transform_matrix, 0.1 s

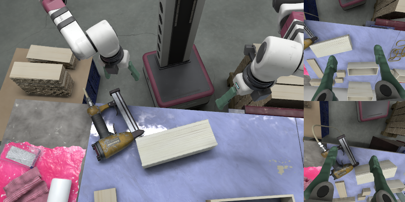R 292 -375 178, 2 12 -99, 41 90 12, 87. L 517 -84 286, 0 0 -100, 0 100 0, 100. Camera 697 -394 885, -37 12 -92, 28 96 1
right matrix: -0.910 0.413 0.024 0.292 0.413 0.903 0.124 -0.375 0.030 0.122 -0.992 0.178; gripper: 0.087
left matrix: -1.000 0.000 -0.001 0.517 0.000 1.000 -0.001 -0.084 0.001 -0.001 -1.000 0.286; gripper: 0.100

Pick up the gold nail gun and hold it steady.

right matrix: -0.773 0.631 0.068 0.300 0.632 0.757 0.164 -0.387 0.052 0.170 -0.984 0.169; gripper: 0.083
